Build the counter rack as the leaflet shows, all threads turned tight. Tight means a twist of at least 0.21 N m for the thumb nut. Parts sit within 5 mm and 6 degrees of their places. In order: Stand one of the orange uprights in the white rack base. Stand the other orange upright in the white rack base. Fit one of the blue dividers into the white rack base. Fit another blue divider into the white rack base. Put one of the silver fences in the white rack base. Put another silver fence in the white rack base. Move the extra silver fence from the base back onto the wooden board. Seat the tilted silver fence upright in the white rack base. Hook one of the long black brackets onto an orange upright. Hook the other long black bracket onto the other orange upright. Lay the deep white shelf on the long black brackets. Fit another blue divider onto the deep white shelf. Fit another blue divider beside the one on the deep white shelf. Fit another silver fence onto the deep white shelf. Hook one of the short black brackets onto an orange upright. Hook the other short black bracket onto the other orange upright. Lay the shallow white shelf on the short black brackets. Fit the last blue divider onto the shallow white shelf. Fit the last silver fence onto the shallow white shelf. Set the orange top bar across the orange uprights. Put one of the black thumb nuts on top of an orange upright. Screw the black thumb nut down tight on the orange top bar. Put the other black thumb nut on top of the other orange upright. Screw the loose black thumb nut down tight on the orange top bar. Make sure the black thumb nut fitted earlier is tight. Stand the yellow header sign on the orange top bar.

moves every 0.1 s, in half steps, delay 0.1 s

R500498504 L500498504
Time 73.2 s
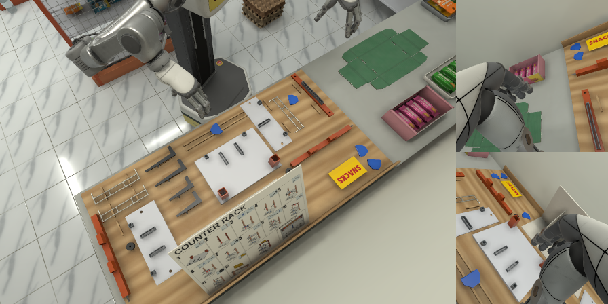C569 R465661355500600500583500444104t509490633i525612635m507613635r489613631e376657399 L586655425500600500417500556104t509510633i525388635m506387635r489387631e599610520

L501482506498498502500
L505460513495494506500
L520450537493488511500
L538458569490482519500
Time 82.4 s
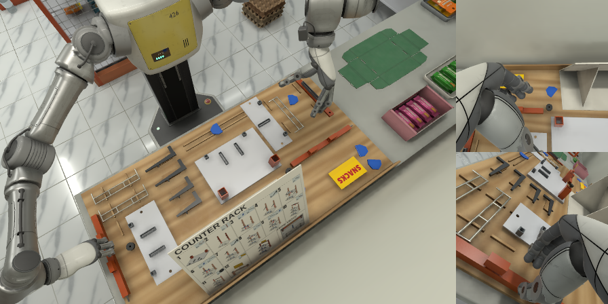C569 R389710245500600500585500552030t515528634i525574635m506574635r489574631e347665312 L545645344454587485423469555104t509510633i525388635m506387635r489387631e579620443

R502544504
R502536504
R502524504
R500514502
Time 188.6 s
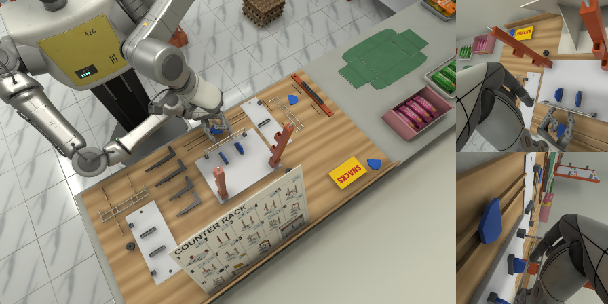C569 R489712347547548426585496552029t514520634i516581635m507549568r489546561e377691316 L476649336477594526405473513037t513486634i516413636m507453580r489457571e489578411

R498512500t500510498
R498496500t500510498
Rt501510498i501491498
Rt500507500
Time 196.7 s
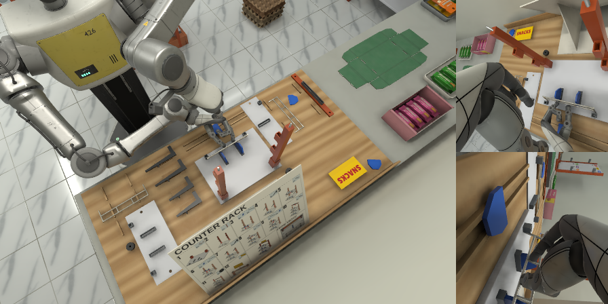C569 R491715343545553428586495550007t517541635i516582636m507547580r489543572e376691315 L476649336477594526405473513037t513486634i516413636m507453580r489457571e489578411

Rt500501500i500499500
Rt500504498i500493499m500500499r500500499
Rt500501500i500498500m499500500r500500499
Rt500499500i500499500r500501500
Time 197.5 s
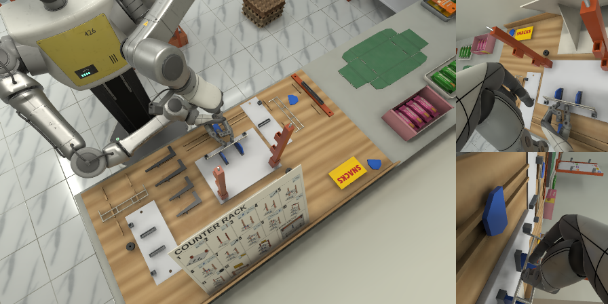C569 R491715343545553428586495550000t518547634i517577635m507547579r489544570e376691315 L476649336477594526405473513037t513486634i516413636m507453580r489457571e489578411

Rt499494503i499504502m500500504r500500503
Ri499502501
Ri499499501
hold
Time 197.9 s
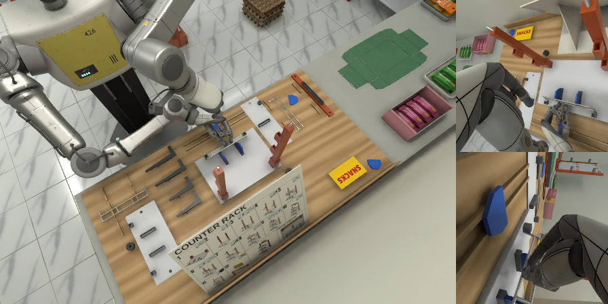C569 R491715343545553428586495550000t518548634i517573635m507547579r489543570e376691315 L476649336477594526405473513037t513486634i516413636m507453580r489457571e489578411

Ri500496500
Ri500495500
hold
Ri500495500
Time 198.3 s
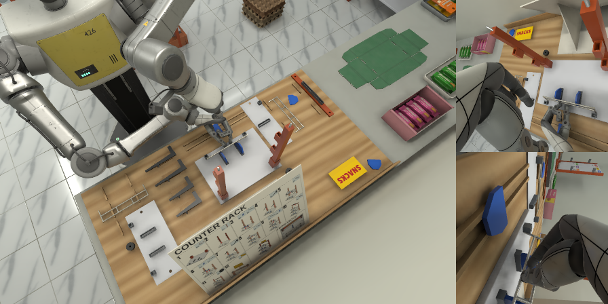C569 R491715343545553428586495550000t518546635i516568635m507547580r489544571e376691315 L476649336477594526405473513037t513486634i516413636m507453580r489457571e489578411

Ri501495500
Ri501495500
Ri501495500
Ri500495500
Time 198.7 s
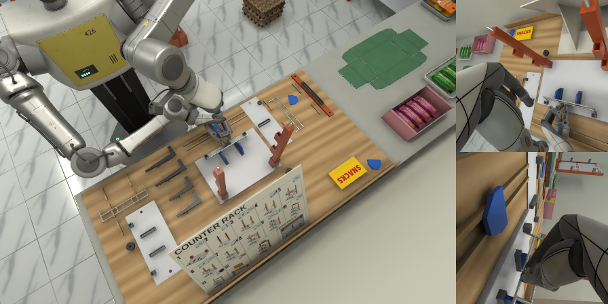C569 R491715343545553428586495550000t518546635i517563636m507547580r489544571e376691315 L476649336477594526405473513037t513486634i516413636m507453580r489457571e489578411

Ri500495500
Rt500502499
Rt501507498i501494498m500500499r500500499
Rt501506498i501496498m500500497r500500497
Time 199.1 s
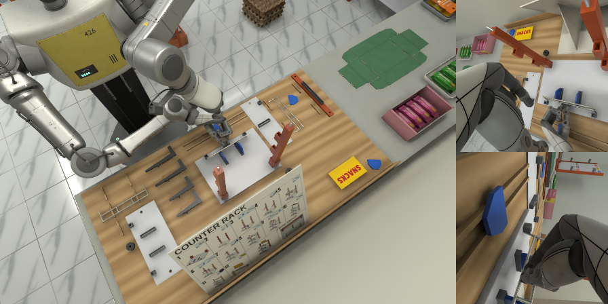C569 R491715343545553428586495550000t517545635i517559636m507547580r489544571e376691315 L476649336477594526405473513037t513486634i516413636m507453580r489457571e489578411

Ri501496498m500500496
Rr500500497
Rm500500497r500501497 Lt501497501i500496500m500500501
Lt504476501i501480498m499501516r500501507
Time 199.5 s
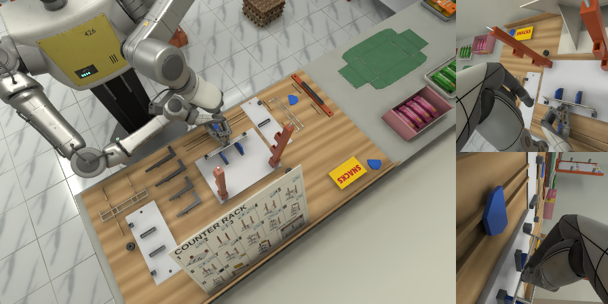C569 R491715343545553428586495550000t518546635i518559636m507547577r489544569e376691315 L476649336477594526405473513037t513486634i516413636m507453580r489457571e489578411

Rm500500498 Lt510446492i506454487m497469549r498491536
Lt514426476i509445476m497412547r495446557
Lt514433466i509459477m499390515r492399534
Rt501504499 Lt509460473i507481485m501417485r493398496
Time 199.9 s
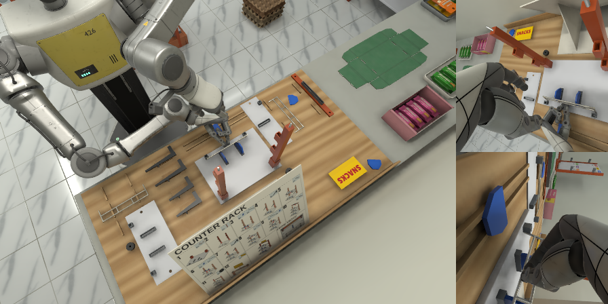C569 R491715343545553428586495550000t518546635i518559636m507547574r489545566e376691315 L476649336477594526405473513025t521437629i521370625m504422631r487447610e489578411

Rt501504498i501496499 Lt504484486i504492492r497438475
Rr500500499 Li502497497m500493494
Rt501503498 Lt500502501i502505505m500527516r501506505
Lt499507501i502518515m500586513r504558524
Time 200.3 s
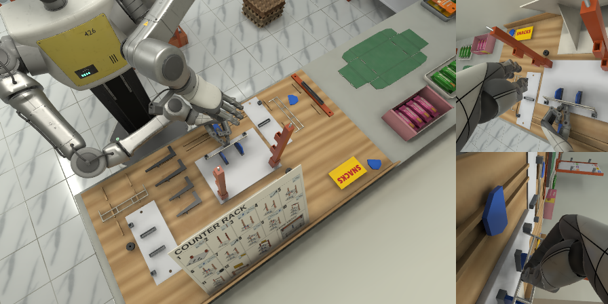C569 R491715343545553428586495550000t518546634i518559636m507547574r489545566e376691315 L476649336477594526405473513037t530398603i528349608m505340616r480345607e489578411

Lt498512500i503523517m501611470r507605499
Lt498514500i502524515m501583440r507598453
Ri500497499 Lt498511501m501532446r510554437
Lt499505500i500508504r503510459
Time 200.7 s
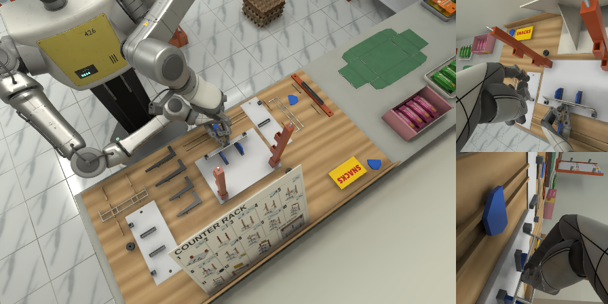C569 R491715343545553428586495550000t518545634i518558636m507547574r489545565e376691315 L476649336477594526405473513000t529405603i531368624m505445612r481432623e489578411

Lt500503499i499504502m500500494r499500485
Lm500500496r499499494
R496484500 L498488502498502500500t500502501m500500497
R493458495504502498500 L500472504496508502500t500502501r500500498
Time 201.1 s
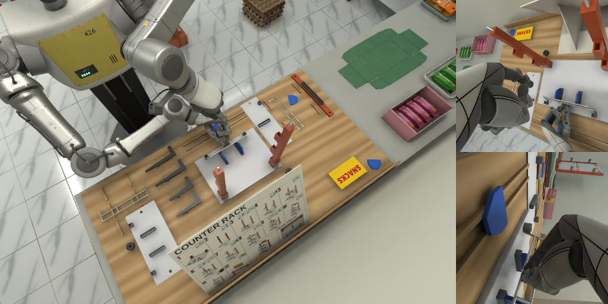C569 R491715343545553428586495550000t518545634i518558636m507547574r489545565e376691315 L476649336477594526405473513000t527413601i531381631m505458576r489459565e489578411

R480438484510508497500 L507480511492514503500m500500497
R461428467518514498500 L516510518488522503500t500501500
R447428454522518499500 L522536523483528504500
R438430443525520497500e457484457 L521550525483532506500m501500497
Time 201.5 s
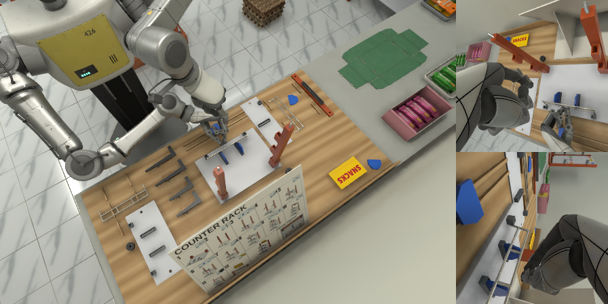C569 R487704339542558430589490545000t518545634i518558636m507547574r489545565e374688311 L479647337478595523407472524000t527415602i531381631m505458574r489459563e492579418

R433434436525522497500 L521554525481532506500
R427436433525522497500 L520554522481532506500
R425440433527522497500 L520554522481532506500
R425444431527522495500 L520556522481532506500m500500497
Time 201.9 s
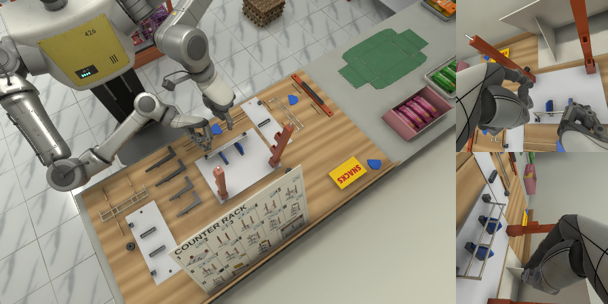C569 R473691326534569436594481529000t518545634i518558636m507547574r489545565e364685303 L484659342478596516417473549000t527415602i531381631m506457573r489459563e502589431

R425450431527522497500e438488465 L522558523477530505500e527550567
R422456429525520497500 L522558523473526503500
R420462426525522497500 L521556525470520499500
R418470424527522497500 L519556524466516496500
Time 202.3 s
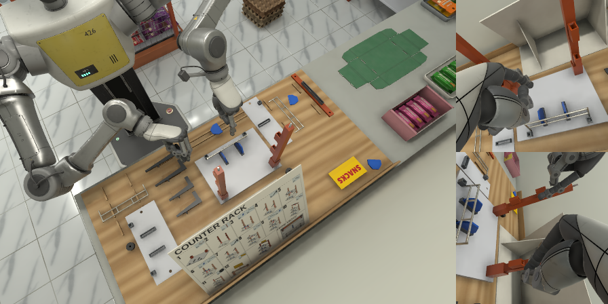C569 R459682314528579445596475513000t518545634i518558636m507547574r489545565e351683296 L488670345478597507429479567000t527415602i531381631m506457572r489459563e507599446

R416478422527522497500 L519558524464514496500m500500498
R414486422527520497500 L519558524464514496500
R414494422527520497500t501503499 L519560524464512496500
R416504422527522497500 L519560524464512494500
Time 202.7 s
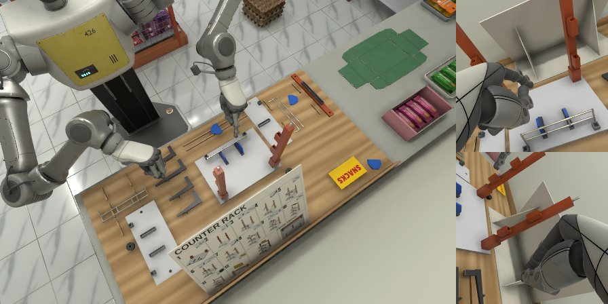C569 R440676296523588459595471491000t518545634i518558636m507547574r489545565e334684292 L493683349480597484439501579000t527415602i531381631m505457571r489459563e510611462

R416510422525522497500 L517562526471508487500m501499498
R416512422525522497500 L515564526479500475500
R416510424525520497500 L514562522484494468500
R420508428525518497500 L512560517486494466500m500500499
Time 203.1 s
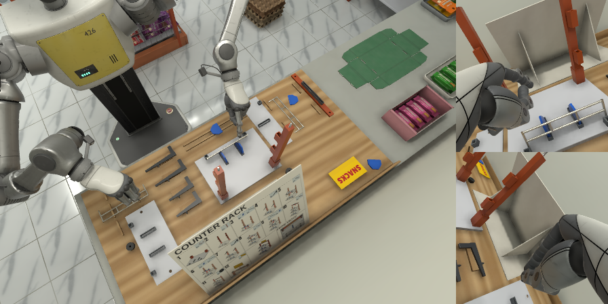C569 R422678280520594474592472471000t518545634i518558636m507547574r489545565e315685292 L498696354490593465445524580000t527415602i531381631m506456570r489459563e510622471

R427504435520518498500 L512562515488494466500e515550474
R440500445516514498500 L510562515488492466500e518552468
R454496459512510499500 L509556513488494466500e516556466
R465494470 L505552511489494471500
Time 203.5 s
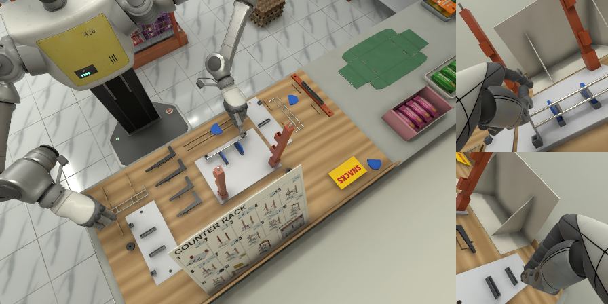C569 R407680267520597487587476456000t518545634i518558636m507547574r489545565e301685294 L502709357515589457450544574000t527415602i531381631m506456570r489459563e513632468

R478494483 L501544508490496479500
L497538506495498487500
L498526502499498494500
R498498502
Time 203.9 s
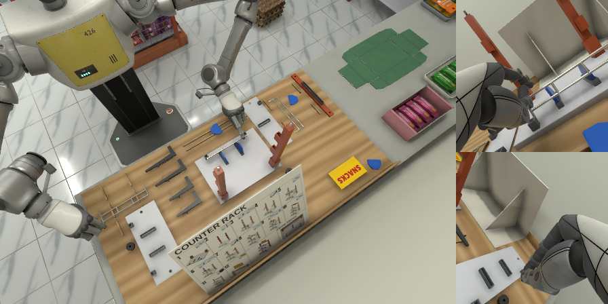C569 R402679263520597489586477454000t518545634i518558636m507547574r489545565e297683294 L503719359530582452456557569000t527415602i531381631m506456570r489459563e515643463

L498500500
hold
Ri501498499
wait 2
R500500502 L498498500
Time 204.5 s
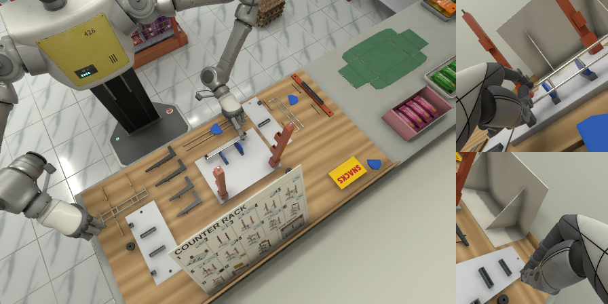C569 R402679263519597489586477454000t518545634i519558635m507547574r489545565e297683294 L503720358531582452456557569000t527415602i531381631m506456570r489459563e515645462

Ri500497499
hold
L498498502
hold
L498500500
L497508494
L497516490
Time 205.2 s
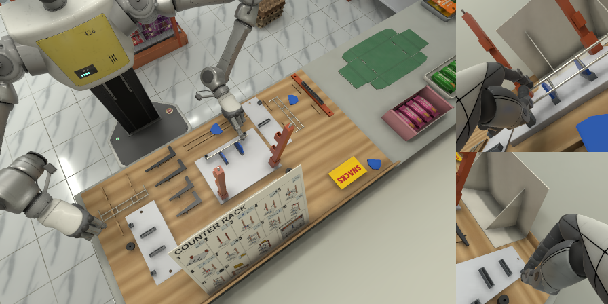C569 R402679263519597489586477454000t518545634i518558635m507547574r489545565e297683294 L503720358531582452456557569000t527415602i531381631m506456570r489459563e515645461

L497520490
L495518493
L494512495i501501501
L494506499i501504502
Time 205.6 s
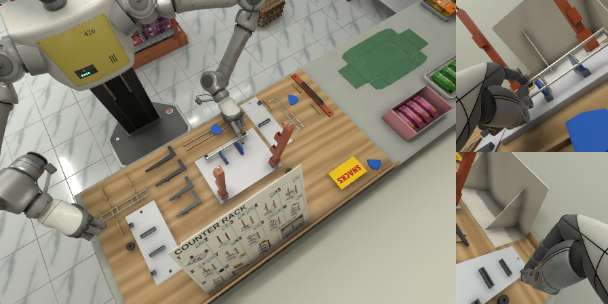C569 R402679263519597489586477454000t518545634i518558635m507547574r489545565e298683294 L503724356531582452456557569000t527415602i530379630m506456570r489459563e515648458

L492502499e501502488
L492502499i501508503e502500486
L492502497i501509503
L492502499i502510503
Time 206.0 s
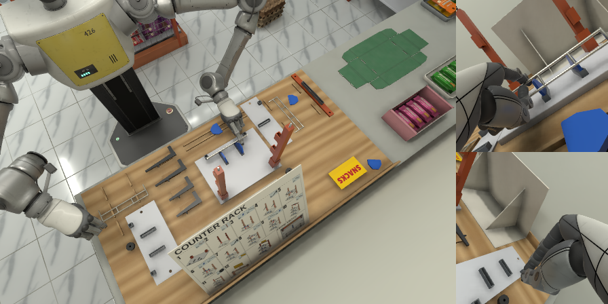C569 R402679263519597489586477454000t518545634i518558635m507547574r489545565e298683294 L502724355531582451456558569000t527415602i530376629m506456570r489459563e516649457

L496502502i502510503
L501500506i502509503
L505492511
L504484515i501508503
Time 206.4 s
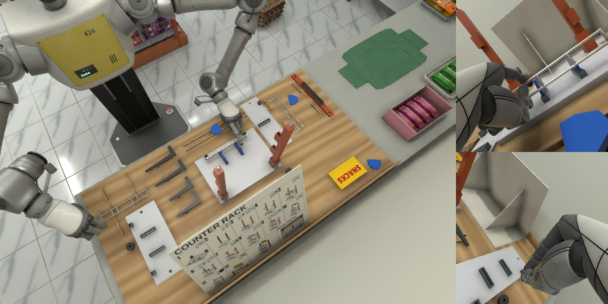C569 R402679263520597489586477454000t518545634i518558635m507547574r489545565e298683294 L502724355531582451456558569000t527415602i532379630m506456570r489459563e516649457

L502478514i499508503
L503478512i499502502
L501486508i499496499
Li499494498
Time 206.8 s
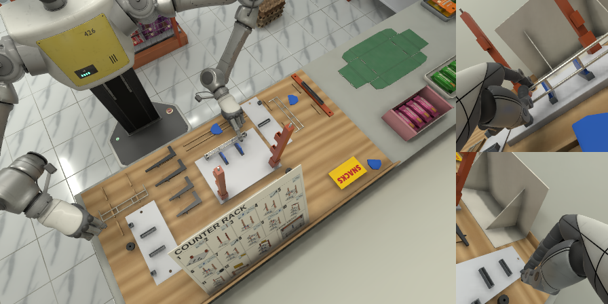C569 R402679263519597489586477454000t518545634i518558635m507547574r489545565e298683294 L503721358531582452456557569000t527415602i532387633m506456570r489459563e515645461

hold
hold
R498482502504494500500t500499500i500501500r500500501 L493478511504498502500
R498470504508486503500t497484502i498515502m500500502r500499503 L492458519507494507500
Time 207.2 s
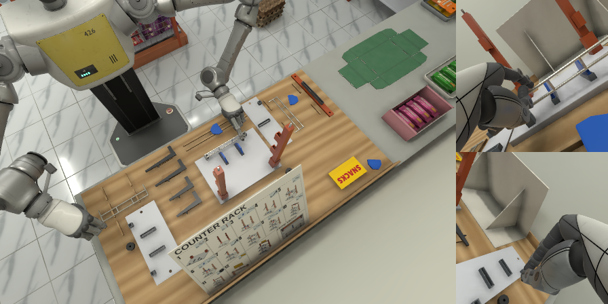C569 R402679263519597489586477454000t518545634i518558635m507547574r489545565e298683294 L503720358531582452456557569000t527415602i531382631m506456570r489459563e515645461

R495478511511478505500t495472501i498526501m499500505r500499505 L508440517511488511500
R496500522513472508500t495467499i499527500m500500502r500499505 L531432508515484514500
R495522526515470508500t496476498i499523498m500500502 L553430498518482516500
R495536526517468506500i500513499m500500502 L567430492520482518500e486432513
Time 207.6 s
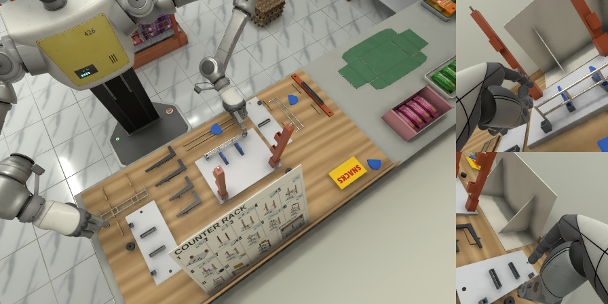C569 R402676266517599499593484466028t514521635i516582637m507547578r489543570e298678291 L505710361528588461447548570000t527415602i531382631m506456570r489459563e513635467

R495542524519468506500m500500503 L574432486520480520500
R495544524519468508500t500499500i500501500 L576434487518480518500
R497544524517466508500 L574440488518480518500
R497544524517466508500i500499500 L572444490518482516500
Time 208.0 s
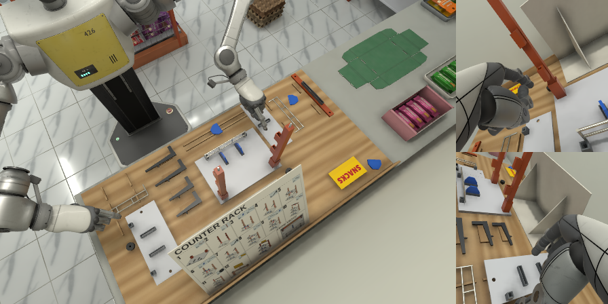C569 R401685271510598515599492487047t512508633i516594636m507547580r489543571e298679292 L520696359519596477432529567000t527415602i531382631m506456570r489459563e511622469

R496544522517468508500 L561450491517484514500
R496544522517468510500 L551458494513486512500
R498544522517468508500 L538468498509490507500
R498546522517468508500 L528478501506494503500
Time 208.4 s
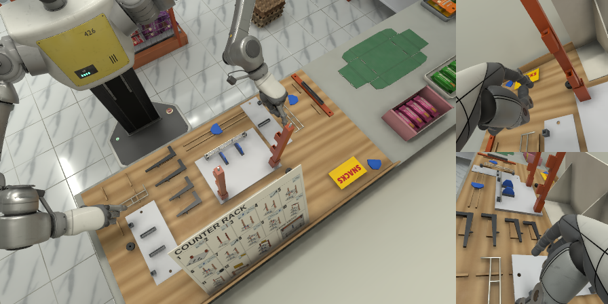C569 R400695276498596528599499511046t512508634i516593636m507547580r489543571e303680291 L533686358509599490422513561000t527415602i531382631m506456570r489459563e510617466

R496546520517468508500 L514488502
R496546518517468510500
R498544516515470508500
R496542514513472508500 L498498500500500500500
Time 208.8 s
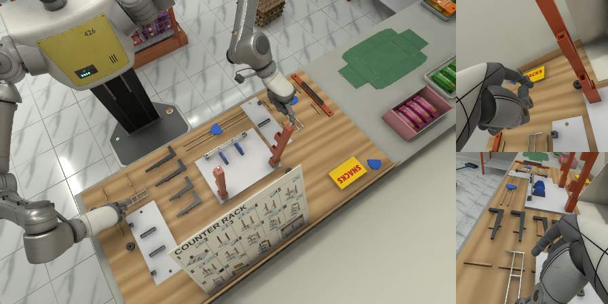C569 R399703280487592537595501531046t512508634i516593636m507547580r489543571e311682291 L537683358508599493420510559000t527415602i531382631m506456570r489459563e510616465

R495536509509480505500
R497528508508488503500
R496516504504494502500
hold
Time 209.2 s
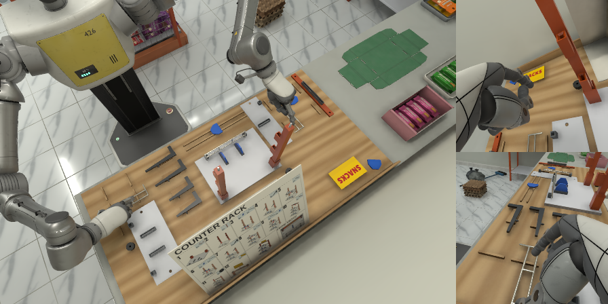C569 R399713283475587543588501548046t512508634i516593636m507547580r489543571e317685291 L537684358508599493420510559000t527415602i531382631m506456570r489459563e510616465

L498498502
hold
R498500502
R495512506500500498500
R493524509500500496500
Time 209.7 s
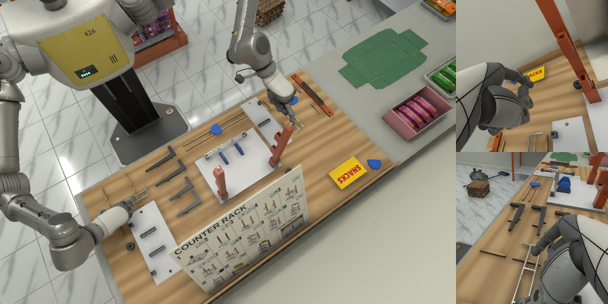C569 R398713283474587543587502549046t512508634i516593636m507547580r489543571e318685291 L537683358508599493420510559000t527415602i531382631m506456570r489459563e510616465

R493530509500500496500
R495530506
R496526504
R498516502
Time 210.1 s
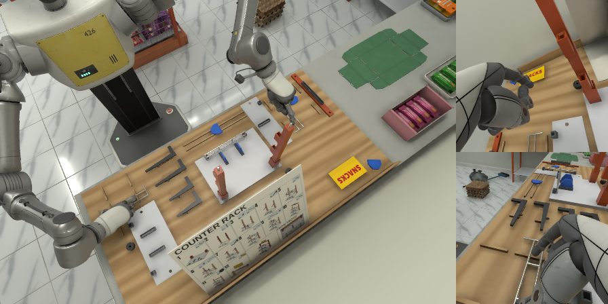C569 R398719285476587543587500549046t512508634i516593636m507547580r489543571e316688293 L537683358508599493420510559000t527415602i531382631m506456570r489459563e510616465

hold
hold
hold
R498500500
R498502500
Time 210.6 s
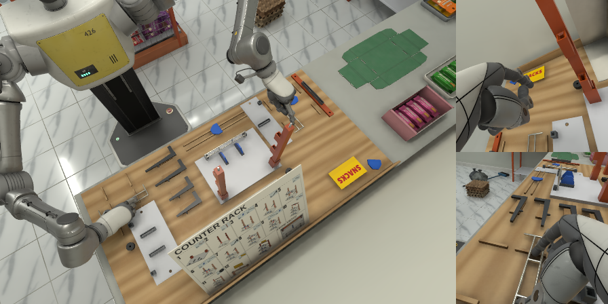C569 R398722285476587543587500549046t512508634i516593636m507547580r489543571e316689294 L537684358508599493420510559000t527415602i531382631m506456570r489459563e510616465

hold
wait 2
Rt501503501i500497500
Rt501505501i500496500
Rt501504500i500496500
